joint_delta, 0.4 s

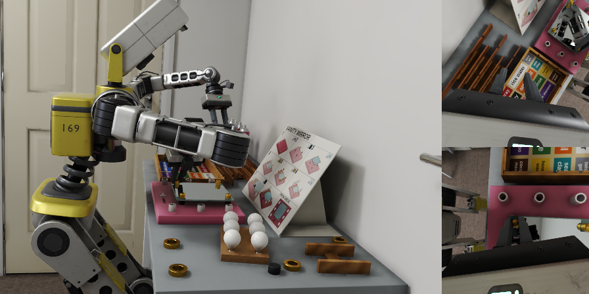R joints 82 28 -92 132 -99 61 -2, 242 40 65, -13 48 -87, 96 27 1, 15. L joints 122 76 -107 102 -61 80 -41, 427 304 210, 18 -44 -88, -93 -37 0, 36. Torso joints 312. Base. Camera 96 -1302 430, 20 96 -18, 98 -19 8

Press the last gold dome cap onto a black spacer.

R493490488491488503505485 L501497501495502503499500 T498
